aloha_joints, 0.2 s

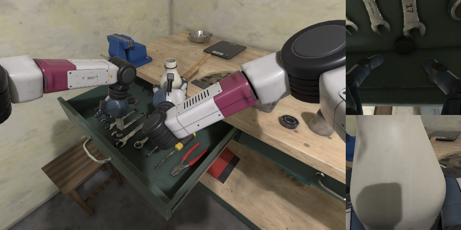R joints 115 6 55 100 13 95 36, 721 -33 969, 98 -17 -5, -17 -99 -1, 12, tips 0 -20 142, 23 10 144, 0 10 144, -23 10 144. L joints 109 15 64 61 102 91 -103, 650 196 817, -21 29 -93, -82 -57 0, 59, tips 0 39 145, 23 -101 130, 0 -37 147, -23 -100 132. Torso joints 138. Camera 216 -5 1283, 74 -4 -67, -6 -100 0
[1.905, 0.270, 1.114, 1.063, 1.783, 1.591, -1.795, 0.47, 0.000, 0.039, 0.145, 0.023, -0.101, 0.130, 0.000, -0.037, 0.147, -0.023, -0.100, 0.132, 2.003, 0.109, 0.956, 1.747, 0.224, 1.665, 0.627, 0.10, 0.000, -0.020, 0.142, 0.023, 0.010, 0.144, 0.000, 0.010, 0.144, -0.023, 0.010, 0.144, 0.138]

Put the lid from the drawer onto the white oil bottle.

[1.904, 0.273, 1.114, 1.067, 1.782, 1.588, -1.791, 0.46, 0.000, 0.039, 0.145, 0.023, -0.102, 0.130, 0.000, -0.037, 0.147, -0.023, -0.103, 0.129, 2.004, 0.110, 0.959, 1.749, 0.228, 1.663, 0.625, 0.00, 0.000, -0.002, 0.135, 0.023, 0.005, 0.143, 0.000, 0.005, 0.142, -0.023, 0.003, 0.142, 0.138]
